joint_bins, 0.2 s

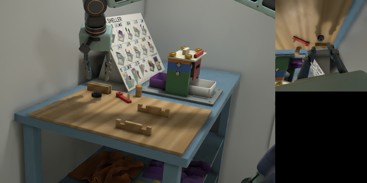R joints -32 64 -4 45 -25 76 -74, 667 224 960, 18 -44 -88, 93 36 1, 48. Torso joints 390. Base. Camera 116 1196 1262, 36 -88 -31, -91 -40 6

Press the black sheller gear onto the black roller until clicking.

126 140 127 116 126 131 130 88 128 128 128 128
